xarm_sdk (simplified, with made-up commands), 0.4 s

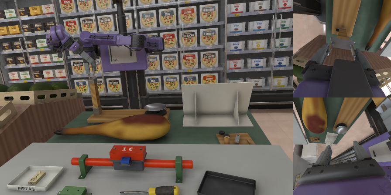R 507 -89 1234, -34 56 -76, -85 -52 0, 69. L 320 -172 1138, 0 0 -100, 100 -3 0, 86. Base. Camera 1748 460 1383, -94 -18 -29, -16 98 -9
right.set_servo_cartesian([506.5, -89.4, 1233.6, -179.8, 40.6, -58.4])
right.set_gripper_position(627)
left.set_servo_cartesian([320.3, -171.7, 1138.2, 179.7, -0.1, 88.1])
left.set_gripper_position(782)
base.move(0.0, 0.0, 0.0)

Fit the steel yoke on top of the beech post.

right.set_servo_cartesian([506.2, -88.9, 1233.8, -179.8, 40.6, -58.4])
left.set_servo_cartesian([320.2, -170.3, 1116.9, 179.8, 0.0, 88.1])
left.set_gripper_position(688)
